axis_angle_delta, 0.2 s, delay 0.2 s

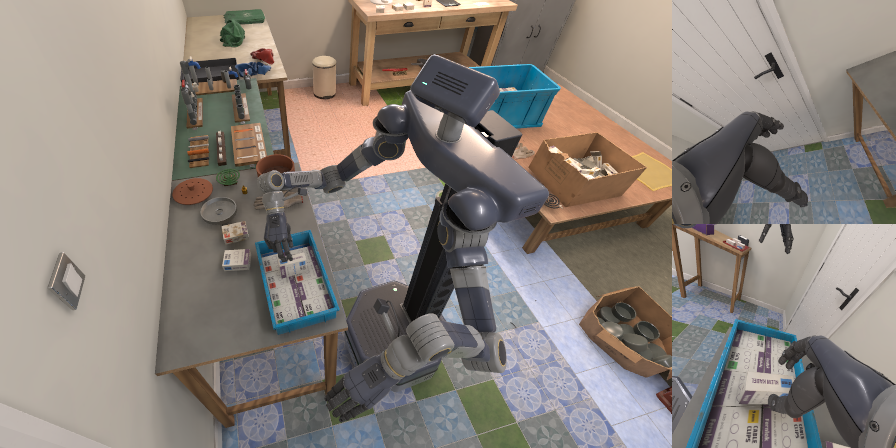R 485 -75 148, -17 22 -96, 37 92 15, 49, tips 15 15 124, 24 79 125, 6 79 125, -10 40 66, -22 40 60. L 463 425 265, 10 -15 -98, -98 -21 -7, 96, tips 15 12 123, 21 -106 124, 4 -106 125, -13 -107 122, -28 -104 102. Base. Camera 592 641 1070, -24 -63 -74, -94 34 1

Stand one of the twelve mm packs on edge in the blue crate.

right position: 0.0 0.5 -0.4; rotation: -0.44 -0.47 0.76 16.9; thumb: 0.0 0.0 0.0; index: 0.0 0.0 0.0; middle: 0.0 0.0 0.0; ring: 0.0 0.0 0.0; little: 0.0 0.0 0.0
left position: 0.0 0.0 0.0; rotation: 0.68 -0.73 -0.07 0.1
base: 0.0 0.0 0.0
